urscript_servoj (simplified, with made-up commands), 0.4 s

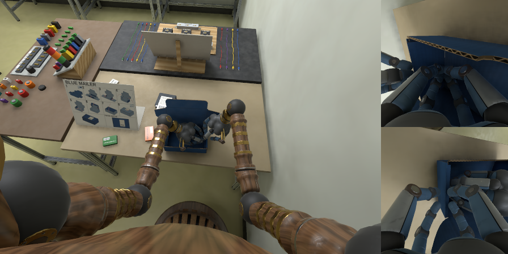R joints -22 11 10 88 18 -97 -37, 593 -21 95, -4 34 -94, 62 74 24, 35, tips 0 -27 179, 25 -2 178, 0 28 180, -27 0 179. L joints -33 6 34 77 43 -80 -47, 587 23 25, 9 -71 -70, -76 40 -51, 0, tips 0 9 178, 10 0 180, 1 -10 180, -9 -1 180. Torso joints 572. Base. Camera 100 12 1020, 49 8 -87, 16 -99 0
right: servoj([-0.3762, 0.1873, 0.1721, 1.5426, 0.3219, -1.6888, -0.6526])
right: rq_move(209)
right: set_thumb([0.000, -0.027, 0.179])
right: set_index([0.025, -0.002, 0.178])
right: set_middle([0.000, 0.028, 0.180])
right: set_ring([-0.027, 0.000, 0.179])
left: servoj([-0.5698, 0.0977, 0.5980, 1.3364, 0.7539, -1.3876, -0.8257])
left: rq_move(255)
left: set_thumb([0.000, 0.009, 0.178])
left: set_index([0.010, 0.000, 0.180])
left: set_middle([0.001, -0.010, 0.180])
left: set_ring([-0.009, -0.001, 0.180])
set_torso([0.572])
set_base([0.000, 0.000, 0.0000])

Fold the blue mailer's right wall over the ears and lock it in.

right: servoj([-0.3829, 0.1841, 0.1669, 1.5359, 0.3164, -1.6725, -0.6467])
right: rq_move(210)
right: set_index([0.032, 0.002, 0.182])
right: set_middle([0.000, 0.027, 0.179])
left: servoj([-0.5778, 0.1019, 0.5900, 1.3290, 0.7567, -1.3764, -0.8197])
left: set_thumb([0.000, 0.008, 0.176])
left: set_index([0.005, -0.003, 0.176])
left: set_middle([0.003, -0.004, 0.176])
left: set_ring([-0.004, 0.003, 0.176])
set_base([0.000, 0.000, 0.0002])
